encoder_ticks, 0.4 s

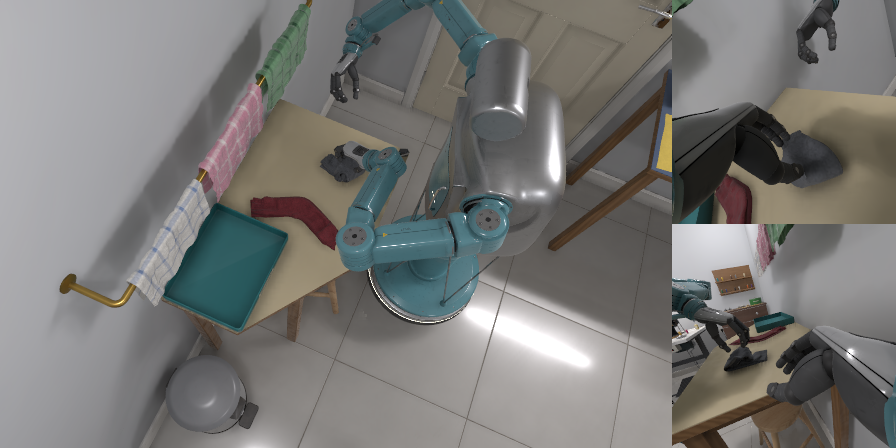R joints 109 60 -148 80 -163 -63 -73, 436 -284 879, -42 72 -55, 80 58 16, 26, tips 15 26 124, 21 67 125, 4 67 125. L joints 86 18 -102 125 25 -75 84, 404 -47 867, 13 -8 -99, -82 55 -15, 41, tips 15 -19 125, 21 -74 125, 4 -74 125. Torso joints 258. Base. Camera 464 761 2213, -3 -41 -91, -99 -14 10
3283,2735,369,2957,191,1330,1218,26,15,26,124,21,67,125,4,67,125,3032,2255,883,3469,2328,1189,3004,41,15,-19,125,21,-74,125,4,-74,125,258,0,0,2048

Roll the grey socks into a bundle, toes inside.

3286,2737,368,2960,189,1331,1219,26,15,26,124,21,68,125,4,68,125,3002,2272,836,3508,2239,1177,3038,40,15,-19,124,21,-74,125,4,-75,125,257,0,0,2048
